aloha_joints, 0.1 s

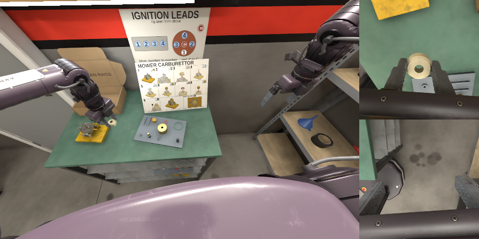R joints -2 127 -6 106 -70 33 111, 390 -474 267, 0 0 -100, 0 -100 0, 110. L joints 104 45 -116 89 -74 10 12, 527 268 121, 0 0 -100, 85 -53 0, 38. Torso joints 792. Base. Camera 127 -14 632, 56 -10 -82, -18 -98 0
[1.820, 0.782, -2.032, 1.554, -1.285, 0.181, 0.203, 0.34, -0.032, 2.216, -0.111, 1.857, -1.223, 0.575, 1.935, 1.00, 0.792, 0.000, 0.000, 0.000]

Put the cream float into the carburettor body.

[1.867, 0.844, -2.078, 1.482, -1.302, 0.221, 0.081, 0.00, -0.032, 2.218, -0.110, 1.856, -1.223, 0.577, 1.935, 1.00, 0.791, 0.000, 0.000, 0.000]
